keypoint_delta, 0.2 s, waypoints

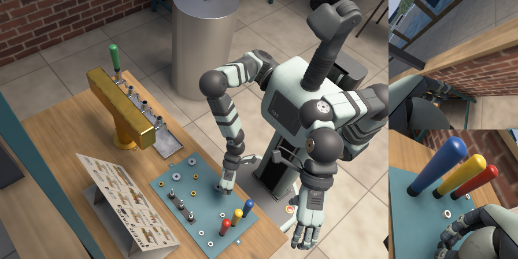R 212 1181 547, 0 100 0, -25 0 -97, 11, tips 13 26 105, 20 48 105, 6 51 105, -8 34 52. L 274 695 247, -1 100 0, 8 0 100, 81, tips 13 10 103, 18 -89 104, 3 -89 105, -11 -90 102. Base. Camera 1237, 5 81 58, 100 -7 0

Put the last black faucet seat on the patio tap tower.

R470466526499499488501499511t500504499i500497500m499496499r500501499 L500500501 B500500500
